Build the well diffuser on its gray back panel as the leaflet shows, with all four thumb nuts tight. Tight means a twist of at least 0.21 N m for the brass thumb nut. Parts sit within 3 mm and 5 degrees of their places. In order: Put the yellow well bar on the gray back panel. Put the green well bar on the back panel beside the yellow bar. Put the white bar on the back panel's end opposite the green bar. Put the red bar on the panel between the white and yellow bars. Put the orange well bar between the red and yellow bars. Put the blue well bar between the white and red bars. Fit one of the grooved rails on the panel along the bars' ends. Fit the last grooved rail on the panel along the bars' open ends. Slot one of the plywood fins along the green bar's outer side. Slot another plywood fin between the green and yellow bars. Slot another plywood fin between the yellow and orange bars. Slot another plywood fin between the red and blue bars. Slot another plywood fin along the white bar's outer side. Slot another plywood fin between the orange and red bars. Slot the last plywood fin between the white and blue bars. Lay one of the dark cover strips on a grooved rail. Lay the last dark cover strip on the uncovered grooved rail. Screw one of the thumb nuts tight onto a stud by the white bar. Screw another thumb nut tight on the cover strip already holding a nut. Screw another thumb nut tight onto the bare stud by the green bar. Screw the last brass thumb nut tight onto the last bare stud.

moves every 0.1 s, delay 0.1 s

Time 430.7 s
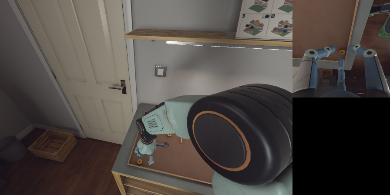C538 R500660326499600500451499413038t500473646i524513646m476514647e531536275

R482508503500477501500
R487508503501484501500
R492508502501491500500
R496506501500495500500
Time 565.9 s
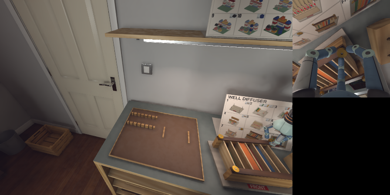C538 R676649343500600498550498413031t500477645i521511646m480512646e616575283

R500500500500447501500t500498501i501502500
R500500500500447501500t500498500m499501500
R500500500500447500500
R500500500500447500500t500499500
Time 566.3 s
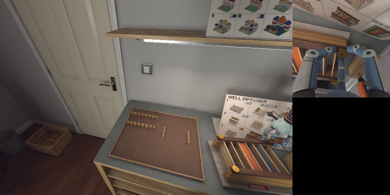C538 R676649343500600498599499487035t500475646i522513646m478513646e615575283

R500500500499447501500
R500500500499447501500m499500500
R500501500500447501500
R500500499500447501500
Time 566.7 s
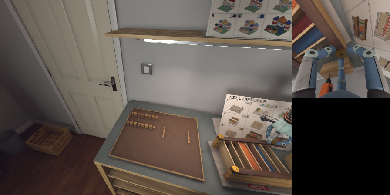C538 R676649343501600498584500555036t500474646i522513646m478513646e615574283

R500500499500447500500
R500500500500446500500
R500500500499447500500
R500500500499448500500
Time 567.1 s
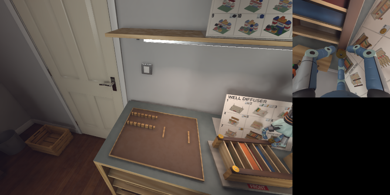C538 R676649343501600499517501599036t500474646i522513646m477513646e615572282

R500499500499447501500
R500499500499446501500
R500500500500447501500
R500500500500447501500
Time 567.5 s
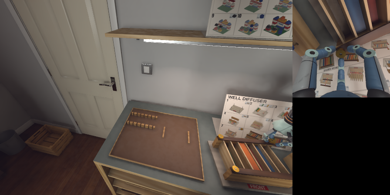C538 R676649343501600499440501580036t500474646i522513646m477513646e615573282

R500500500500446500500
R500500500500446500500
R500500500500447500500
R500501500499448500500
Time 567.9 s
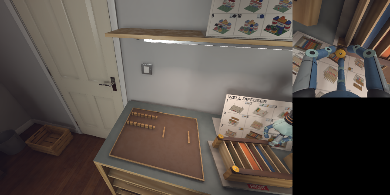C538 R676649343500600500400500502036t500474646i522513646m477513646e615572282

R500500500499450501500
R500500501500468501500
hold
hold
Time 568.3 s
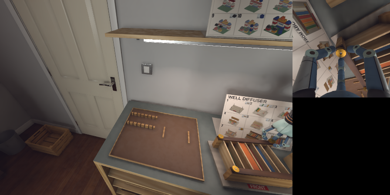C538 R676649343499600500411499455036t500474646i522513646m477513646e615574282

hold
Rt500510500i491495500m509495500
R499500499t500502499i497498499m503498499
Rt500503500i497498500m503499500
Ri496498500m504498500
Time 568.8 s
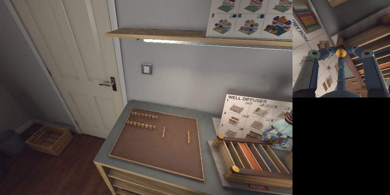C538 R676649343499600500411499455027t500477646i518510646m482510646e615573282

R500499500t500499501i497498501m503499501
Rt500499500i496498500m503498500
Rt500502499i498499499m501499499
Rt500506498i494497497m505497497
Rt500505499i495497497m504498498
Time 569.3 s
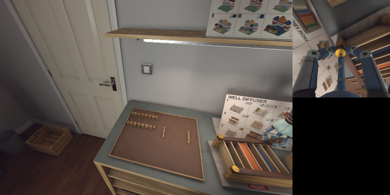C538 R676649343499600500410499455023t500478646i516510647m484509646e615573282

Rt500505499i494497497m504497498
R500500500500512500500t500505498i494496496m505497497
R500500500500533499500i493495496m506496497
R500500500500548499500
R500500500500552500500t500505498
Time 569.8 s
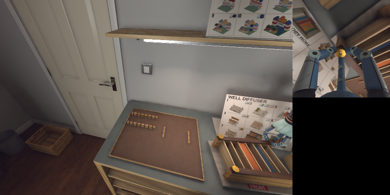C538 R676649343500600500400500498022t500479646i516509646m485509646e615572282

R500500500500553500500t500507497i492496496m507495496
R500500500500554499500t500508497i491495496m508495496
R499499499500553499500m509494496
R499499499501553499500
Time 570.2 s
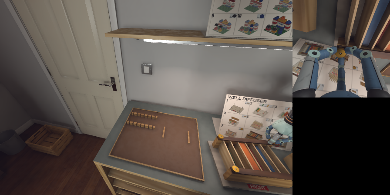C538 R676649343501600499423501564022t500479646i515509646m485509646e614572282

R499500499501553500500
R499500499500553500500
R499500499500554500500
R499500499500554500500
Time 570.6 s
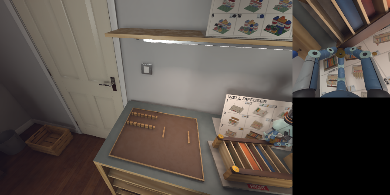C538 R676649343502600499493501600022t500480646i514510646m484509646e614573282

R498500499500553500500
R498500499500553500500i493493495m511494494
R498500499501553500500
R498500499501554499500m510493494
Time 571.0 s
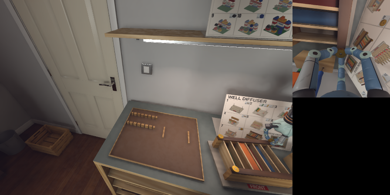C538 R676649343501600498568501574022t500481646i515511646m484511646e615574283

R498500500500554500500
R498500500500554500500
R498500500500553500500
R497500500501553499500
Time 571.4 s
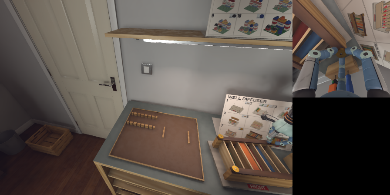C538 R676649343500600497600500500022t500481646i516511646m485511646e615575283

R498500501501553499500
R498500501501553500500
R498500501500553500500i489493495m508491495
R498500501500553500500
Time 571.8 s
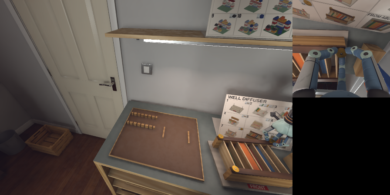C538 R676649343499600498562499421022t500481646i516510646m486511645e615575283

R498500501501554499500
R498500501501554499500
R498500501500553500500
R499500501500553500500
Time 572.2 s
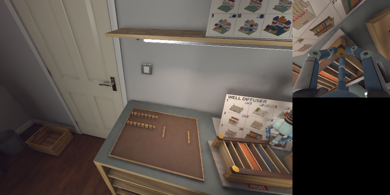C538 R676649343499600499484499401022t500480646i516510646m486510645e615574283

R499500501500541500500
R499500501500520500500
hold
hold
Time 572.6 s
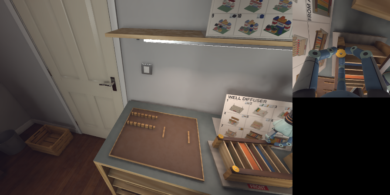C538 R676649343499600499449499414021t500480646i516510646m486510645e616574282

R499498501t500505498i492496497m506494497
R499497501500496500500t500502499i497499499m502498499
R499498501500477500500t500499500i501500500m499501500
R499498501500457500500t500497500i503501500m497502500
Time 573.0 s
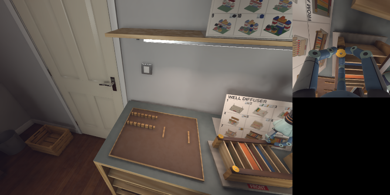C538 R676649343499600499462498407024t500479646i517512647m485510646e615574282

R500498500500448501500t500496500i504501499m496502500
R500500500500446501500m497502500
R500501500500446501500
R500500500500446500500i502500500m497501500
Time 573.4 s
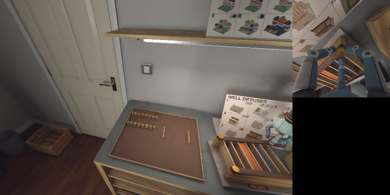C538 R676648343499600498540499408031t500476646i520513646m482512646e615575283

R500500500500447500500
R500500500499447501500t500499500
R500500500499446501500m498500501
R500501500500446501500
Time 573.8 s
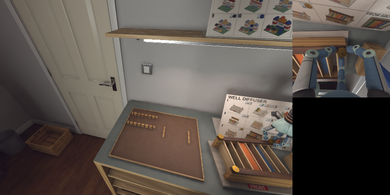C538 R676649343500600497590499457033t500475646i522512646m479513646e615575283

R500500500500447500500
R500500500500447500500m499500500
R500499500499447501500i501501501
R500500500499448501500
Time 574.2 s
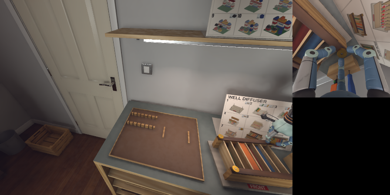C538 R676648343501600498589500545035t500475646i522512646m478513646e615574283

R500501500500446501500
R500500500500447501500
R500499500500447500500
R500500500500447500500
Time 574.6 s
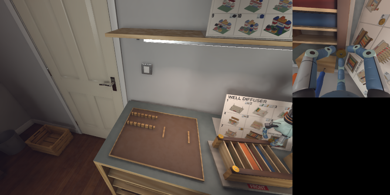C538 R676649343501600499527501596036t500475646i523513647m478513646e614572282

R500500500499447500500
R500500500499447500500
R500500500499446501500
R500500500500447501500
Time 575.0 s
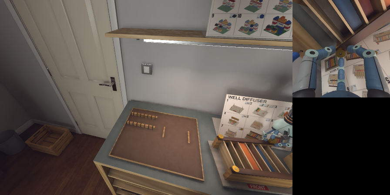C538 R676648343502600499458501591036t500475646i523513647m478513646e615572282

R500500500500447501500
R500499500500447500500
R500500500499446500500
R500500500499447500500
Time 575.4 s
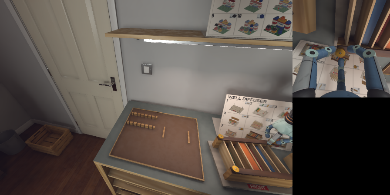C538 R676648343500600500402500521036t500475646i523513647m478513646e615572282

R500501500500447501500
R500500500500450501500
R500500500500469500500
R500500500500489500500
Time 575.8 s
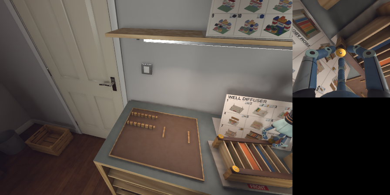C538 R676649343500600500410500456036t500475646i523513647m478513646e615573282

hold
hold
R500501500t500505500i495497499m505497500
R499502501t500509500m509495500
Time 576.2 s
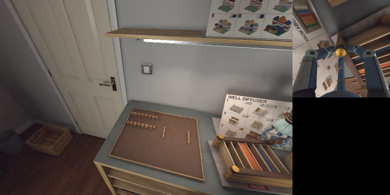C538 R676649343499600500411499455034t500475646i522513647m478513646e615573282

Rt500506501i495497500m504498501
R500501500500504500500t500498500i496498500m504498500
R500501499500523500500t500502499i499499499
R499501500500542500500t500506497i496497497m506497497
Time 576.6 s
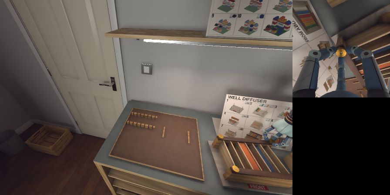C538 R676649343500600500405500469025t500478647i518510647m484510647e615573282

R500500500500551499500t500510497i492495496m509494495
R500500500500553499500t500511496i490495495m510493494
R499499499500554499500i491495496
R499499499501553500500m509493495
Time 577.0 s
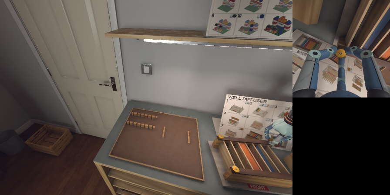C538 R676649343501600500417501556022t500479647i515510645m485509646e614572282

R499500499501553500500i494495497
R499500499500553500500
R499499499500553500500
R498499499500554500500
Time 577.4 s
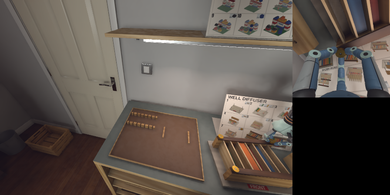C538 R676649343501600499483501599022t500480647i514510645m484510646e614573282

R498500499500553499500
R498500500500553499500
R498499500501553500500i496492497
R498500500501554500500
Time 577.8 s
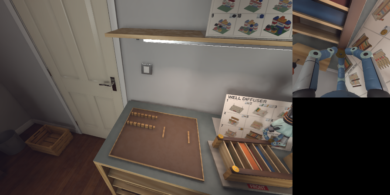C538 R676649343502600498560500580022t500481646i515511645m484510646e614573283

R498500500500553500500
R497500500500553500500
R497500501501553500500
R498500501501553499500
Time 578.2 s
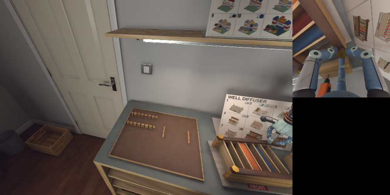C538 R676650343501600498598500520022t500482646i515511645m485511646e615575283

R498500501500553499500
R498500501500552500500i493492497m511490494
R498500501501553500500
R498500502501554499500
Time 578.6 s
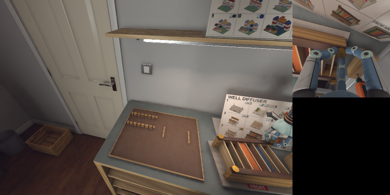C538 R676650342500600497582499443022t500482646i516511646m485511646e615575283

R498500502501554499500
R499500502501554500500
R499500501500553500500t500507497i491492495m509490494
R499500501500553500500
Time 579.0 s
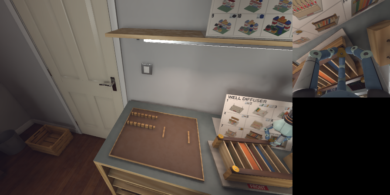C538 R676649343499600498515498401022t500481646i517510646m486511646e616575283

R499500501501553499500
R499500501501549499500
R499500501500531500500
R500500501i491495495m508491495
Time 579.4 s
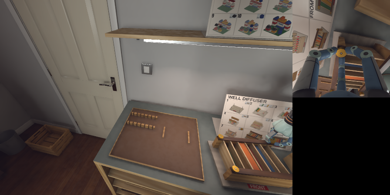C538 R676649343499600499450499413022t500480647i517509646m486510646e615574282

hold
hold
R500498501t500505498i495497498m504496498
R500497501500496500500t500499500i500499500m501500500
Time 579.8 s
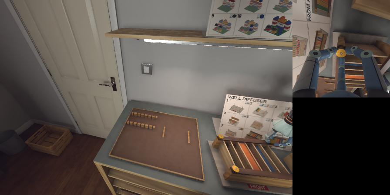C538 R676649343499600499449499414022t500480646i517510646m486510646e615574282

R500498501500478500500t500498500i502501500m498501500
R499498501500457500500t500496500i504501500m497502499
R500499500500448501500t500495500i504501500m496502499
R500500500499448501500
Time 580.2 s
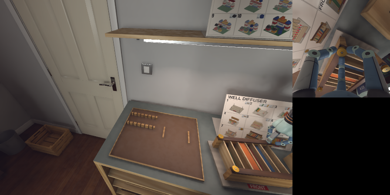C538 R676649343499600499501499400030t500476647i521513646m483512646e616575283

R500501500499448500500m497502501
R500500500500446500500m497501501
R500500499500447501500m497500501
R500500499500447501500
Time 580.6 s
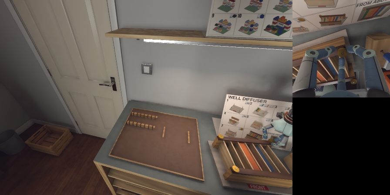C538 R676649343500600498573499432034t500474647i522513646m480513646e615575283

R500500500500447501500m498500500
R500500500499447501500
R500500500499447500500
R500500500500447501500
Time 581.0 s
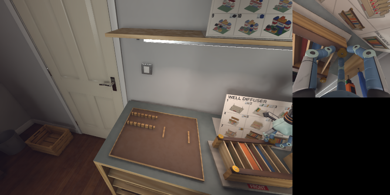C538 R676649343501600498599500517035t500474647i522513646m478513646e615574283

R500500500500447501500
R500501500500447500500
R500500500499447500500
R500499500499446501500
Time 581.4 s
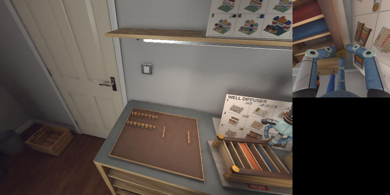C538 R676649343502600498563500578035t500474647i522513646m478513646e614573283

R500500500500447501500
R500500500500447501500
R500499500499448500500
R500500500499447500500
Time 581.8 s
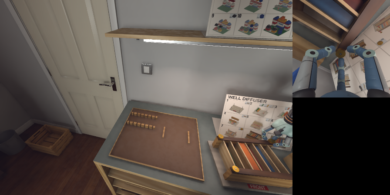C538 R676649343501600499487501599035t500474647i522513646m478513646e614572282

R500500500500446501500
R500500500500446501500
R500500500500447500500
R500500500500447500500
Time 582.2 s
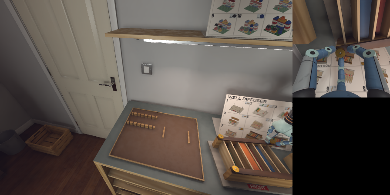C538 R676649343501600500419501558035t500474647i522513646m478513646e615572282

R500500500499447500500
R500500500499447500500
R500500500500447501500
R500500500500450501500
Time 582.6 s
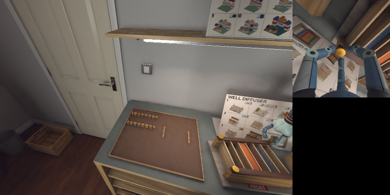C538 R676649343500600500404500472035t500474647i522513646m478513646e615573282

R500500500500469500500
hold
R500500500500499500500
hold
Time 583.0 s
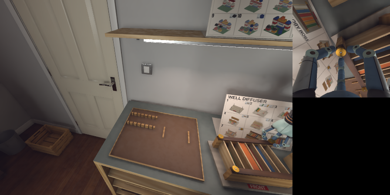C538 R676649343500600500411500455035t500474647i522513646m478513646e615573282

Rt500505500i496498500m505497500
R500501500m508495500
R500502500t500505500i496498500m504498500
R500502500t500505500i496498500m504497500
R500501500500503500500t500499500i496498500m503498500
